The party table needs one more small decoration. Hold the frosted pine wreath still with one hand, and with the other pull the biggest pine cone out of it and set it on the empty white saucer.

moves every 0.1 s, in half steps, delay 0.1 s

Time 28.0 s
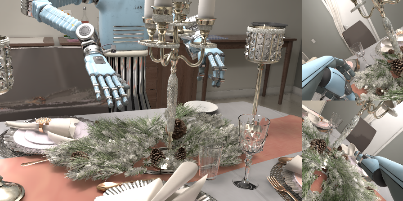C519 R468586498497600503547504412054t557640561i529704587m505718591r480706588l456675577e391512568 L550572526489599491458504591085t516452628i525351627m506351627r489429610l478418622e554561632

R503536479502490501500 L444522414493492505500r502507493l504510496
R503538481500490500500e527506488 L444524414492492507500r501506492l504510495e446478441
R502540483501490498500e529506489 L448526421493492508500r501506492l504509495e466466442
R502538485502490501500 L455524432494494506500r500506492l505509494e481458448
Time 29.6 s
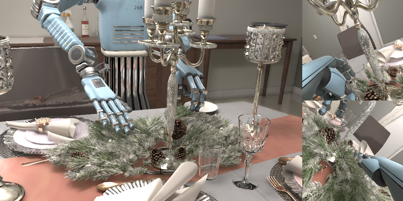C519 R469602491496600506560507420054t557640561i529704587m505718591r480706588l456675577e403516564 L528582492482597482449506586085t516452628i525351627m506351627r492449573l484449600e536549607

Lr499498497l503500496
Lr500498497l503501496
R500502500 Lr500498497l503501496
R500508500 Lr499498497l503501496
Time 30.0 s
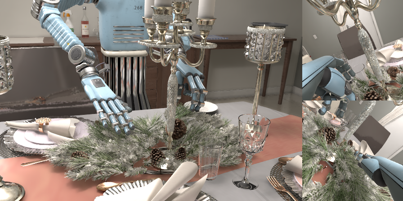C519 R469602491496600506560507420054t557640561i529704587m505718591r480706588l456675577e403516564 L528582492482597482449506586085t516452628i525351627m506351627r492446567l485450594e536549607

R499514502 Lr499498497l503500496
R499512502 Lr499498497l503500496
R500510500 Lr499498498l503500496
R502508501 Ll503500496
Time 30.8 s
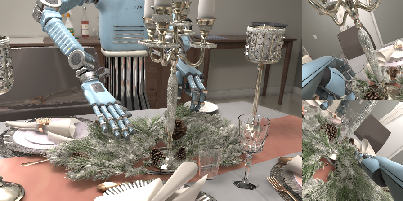C519 R469606490496600505560506420055t557640561i529704586m503718590r480706588l456675577e404519564 L528582492482597482449506586085t516452628i525351627m506351627r490442562l484451587e536549607

Ll503500496
Ll503500496
Ll502500496
Ll502500496
R501502503 Ll502500496
R501504503 Ll503500496
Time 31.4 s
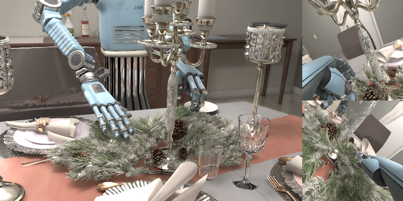C519 R469606491496600505560507420054t557640561i529704586m504718591r480706588l456675577e404519564 L528582492482597482449506586085t516452628i525351627m506351627r490442562l484451582e536549607

R502504501 L498504499l503500498
R501504503m502499501 L491518495503500504500l503500498
R501504503i500499502 L484534491508500507500
R499504502i500499502 L483548489510500508500
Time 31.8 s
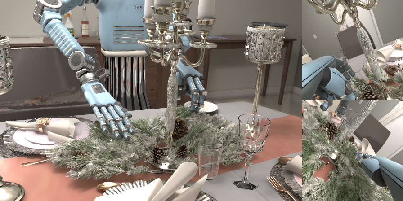C519 R469607490496600505560506420055t557640561i529705586m504718591r480706588l456675577e404520564 L527584492481597483449505586085t516452628i525351627m506351627r490442562l484451581e535548606

R499504502m502499502 L487554491510500510500
R501504503m502499502 L491554495510500510500
Ri499499503 L496550495510500508500
R500506504 L497542496508500507500
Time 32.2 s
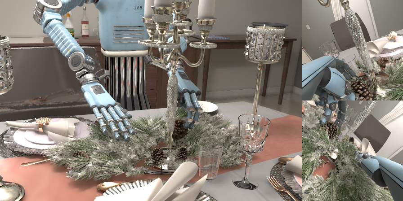C519 R469607490496600505560506420055t557640561i530705585m505718591r480706588l456675577e405520564 L524596490474596491449494586085t516452628i525351627m506351627r490442562l484452580e530544602

Ri498498504 L499532497506498506500
L501524498504498505500
R500506504i498497504 L503518499504500502500
Ri499498503
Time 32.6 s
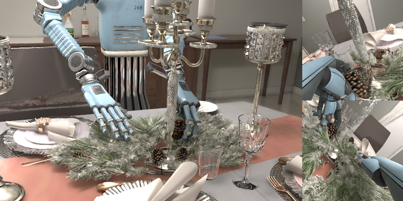C519 R469608490497600504560505420055t557640561i529705586m505718591r480706588l456675577e405520564 L524604490469595496449487585085t516452628i525351627m506351627r490442562l484452580e524538597

L500502500
Lt500501500
R500508504 Lt501501500
Ri498497504 Lt501501500m500499500
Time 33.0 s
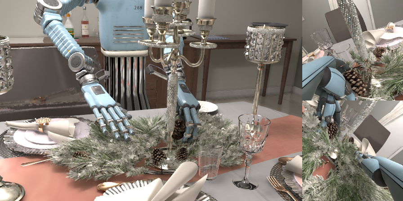C519 R469608490497600504560505420055t557640561i529705585m505718591r480706588l456675577e405520564 L524605490469595497450487585086t516453628i525351627m507351627r490442562l484452580e524538597

Ri498497505
Lt499496500i500504501
R499508506m502499502 Lt497501500i502505501
Ri498497505 Lt498493501i502505502m500505501
Ri498497506m502499503 Lt499494500i502505501m500505501
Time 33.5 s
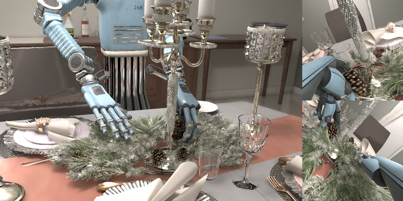C519 R470608490497600504560505420055t557640561i529705585m505718591r480706588l456675577e405521564 L524605490470595497449487585083t516452628i525354628m507350627r490442562l484452580e524538597

R499508506 Lt501500500i502505501m500503500
Ri498496506 Lt502504499i502505501m500505500
Ri499497506 Lt502498500i501505501m501505501
Ri499496506m502498503 Lt497501501i501505501m502505501
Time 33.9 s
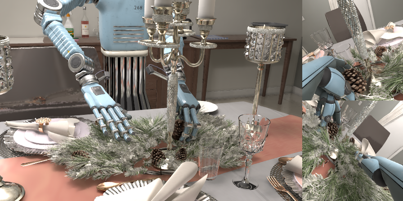C519 R470608490497600504560505420055t557640561i529705586m504718592r480706588l456675577e405521564 L524605490470595497449486585076t516451628i529361630m507357628r490442562l484452580e524538597

Lt498493500i501505501m502505500
Ri498496506m502499502 Lt498492500i501505501m501505500
Rm503500499 Lt499493500i501505501m500505500
R498510508m503501499 Lt499493500i501505501m499505500
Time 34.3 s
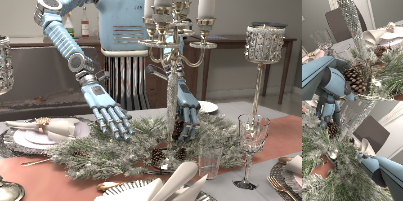C519 R470608490497600504560504420054t557640561i529704586m504717593r480706588l456675577e405521564 L524605490469595497449486585063t514444628i530366631m509363629r490442562l484452580e524538597

Rm503500500 Lt498492499m499505500
Rm503500499 Lm500505500
Rm503496506 Lt499493499
R501508507i498496506m503500499 Lt501494500i500504500
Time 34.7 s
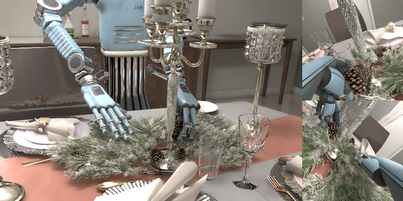C519 R469608490498600503560504420054t557640561i529704586m504718593r480706588l456675577e404521565 L524605490469595497449486585058t512441628i531367631m508366628r490442562l484452580e524537597

Rm503501497 L498500499t502494500
hold
Ri498497505m503501495
Rm503501495
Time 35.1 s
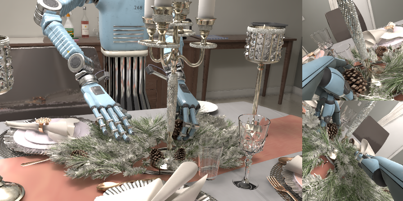C519 R469608490498600503560504420053t557640561i529703588m504717595r480706588l456675577e404521565 L524605490470595497449486585057t512440628i531366631m509366628r490442562l484452580e524537597

R501508507m503501495
Ri498497505m503500497 Lt502495500l502499497
Lt503495500
Rm503499500 Ll502499497
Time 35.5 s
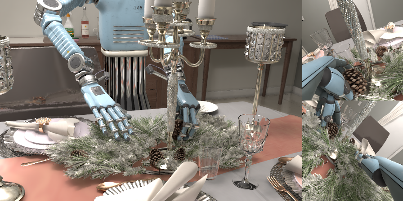C519 R469608490498600503560504420054t557640561i529704587m504717590r480706588l456675577e404521565 L524605490469595497449486585057t512440628i531367631m509367628r490442562l484451579e524537597

Rm503500500 Lt504495500l502500497
Ri499497506m503501498 Ll502500497
Rm503501500 Ll502500497
Rm503501500
Rm503500502 Lt500502501i497499498m498505499l503499497
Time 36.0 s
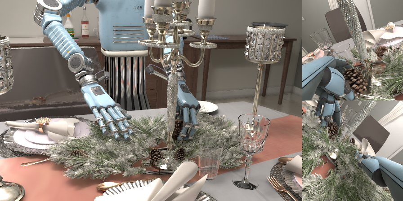C519 R469608490498600504560504420055t557640561i529705587m504718589r480706588l456675577e404521564 L524605490469595497450486585057t514440628i531367631m509367629r490442563l483451576e524537597

Ri499497505m503499504 Lt501486499i495508501m498509500
Rm503498505 Lt500485498m498508500l502499497
Rm503499502 Li498508501l502499497
R501510507m503500501 Lt500490498l502499497
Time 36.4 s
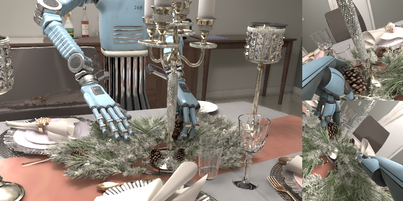C519 R469608490498600503560504420054t557640561i529704587m505718591r480706588l456675577e404521565 L523604490469595497450486585053t513436629i527366631m506368629r490442563l483450573e524537597

Ll502499497
Ll502499497
R502508505m502499501
Rm502499502
Rm502499501
Rm502499502
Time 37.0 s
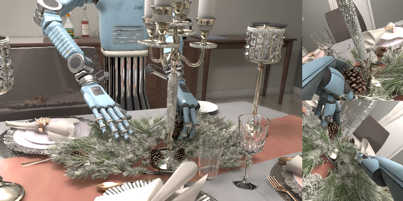C519 R469608490498600503560504420055t557640561i529704587m505719590r480706588l456675577e404521565 L523604490469595497449486585053t513436628i527366631m506367629r490442562l483449571e524537597

Ri498496505
hold
hold
Ri498496507
Ri498497505 L501498498
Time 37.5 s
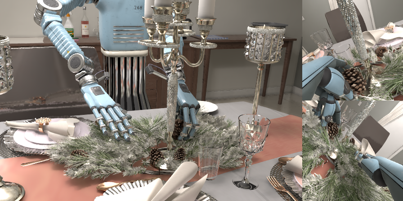C519 R469608490498600503560504420055t557640561i529704587m505719591r480706588l456675577e404521564 L523604490469595497449486585053t513437628i527366631m506368629r490442562l483449571e524537597

Ri498497506m501499502 L501496498
Ri498496507 L501492498
Rm502499501 L500488500
Ri498497506 L500484500
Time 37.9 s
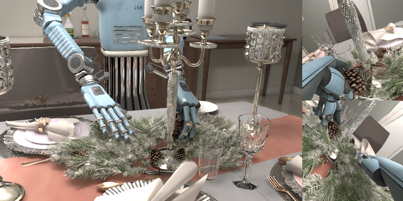C519 R469608490498600503560504420054t557640561i529704587m504718591r480706588l456675577e404521565 L524603490470595497449486585053t512436628i527366631m506367629r490442562l483449571e525538598

Rm502499501 L500478500498500499500
Rm502498502 L500472500496500498500
Ri498497505 L500462500492500493500
Ri499497504 L499450502489500491500
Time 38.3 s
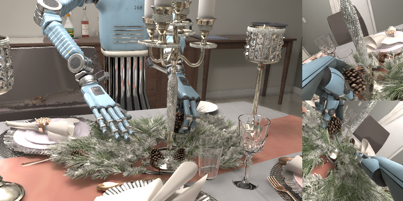C519 R469608490498600503560504420054t557640561i529704587m504717591r480706588l456675577e404521565 L524596490472596494449491585053t512436628i527366631m506367629r490442562l483449571e528542600

Rm502498504 L498450504487500491500
Ri498497505 L498454504486500488500
L497472501
L498490499496502498500
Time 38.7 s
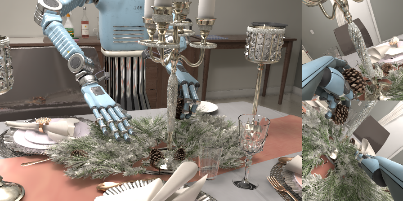C519 R469608490498600503560504420054t557640561i529704587m504718592r480706588l456675577e405521564 L524587490479597485448502586053t512436628i527366631m506367629r490442562l483449571e531546604

Ri499496506m502499503
R501510507 L500502500500500500500
hold
Rm502499502 L501500503
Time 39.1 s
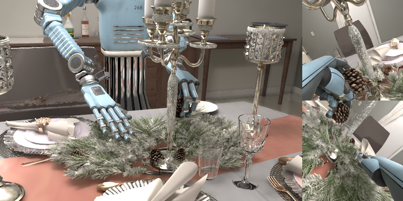C519 R470608490498600503560504420054t557640561i529704587m504718592r480706588l456675577e405521564 L524587490479597485449503586053t512436628i527366631m506367629r490442562l483449571e531547604

R500498509m502500500 L511494522503500499500e522512514
R497486510 L521490548e550526534
R497472510 L531488572504502500500e562536553
R495462509m502500499 L537490591e562542566
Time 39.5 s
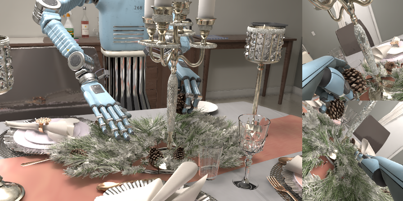C519 R469606490496600505560506420053t557640561i529702590m505718592r480706588l456675577e404520564 L526585497480597486449502586053t512436628i527366631m506367629r490442562l483449571e536550608

R493460508i500501498m499500500 L538492601505502498500
R491466509500500500500i501503495m499500499 L539498604508502498500
R488470509 L538502601507504499500
R487472511i501502497m499500500 L538506601507504499500
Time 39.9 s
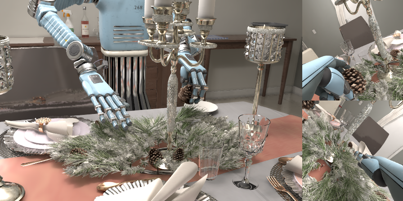C519 R467598492496600505560506420054t557640561i529703588m505717592r480706588l456675577e398513565 L536584522480598490450499587053t512436628i527366631m506367629r490442562l483449571e551561629

R487472511 L537510603507502499500
R485476510 L534514603507502499500
R484478512 L534518601507502499500e541508591
R483480514 L534522601507502499500e540502593
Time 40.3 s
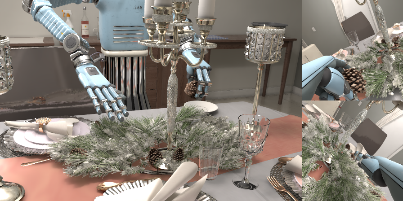C519 R464593494496600505560506420054t557640561i529704587m505718592r480706588l456675577e394510566 L543587542481598494452496587053t512436628i527366631m506367629r490442562l483449571e558564643

R484482512498500499500 L534524601507502499500
R484484512 L534528601507502499500
R483484514 L533532598507502499500
R483486514 L531538597507504499500
